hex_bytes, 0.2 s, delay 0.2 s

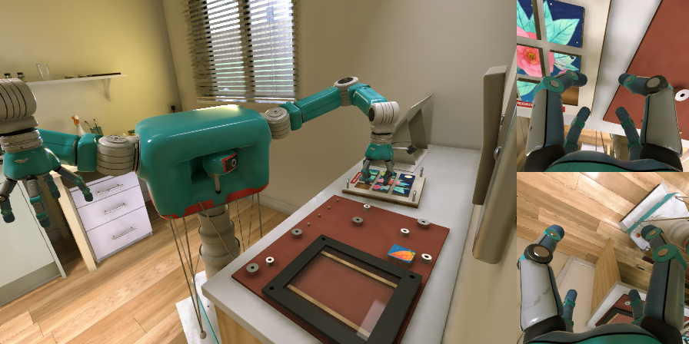R -446 239 469, 0 100 0, 87 0 49, 120, tips 0 -67 123, 66 0 123, 0 66 123, -66 0 123. L 363 384 792, 0 100 0, 35 0 -94, 57, tips 0 35 123, 35 0 123, 0 -35 122, -35 0 123. Base. Camera 472, -3 38 92, 100 8 0

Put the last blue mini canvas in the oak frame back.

8008008008008008000BC80080080080080080080080080080080080061A9707FD80D7FB3C88DA800800800800800800800800800800800800800800800
